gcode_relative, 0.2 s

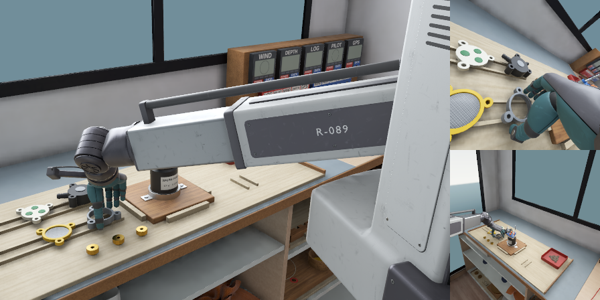R 551 481 33, 1 -1 -100, 98 -20 1, 70, tips 15 5 122, 21 90 122, 4 90 123, -12 91 119, -28 90 104. Base. Camera -399 533 572, 87 -31 -38, -32 -95 3

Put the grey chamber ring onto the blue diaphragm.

G91 G1 X-0.2 Y0.1 Z-1.8
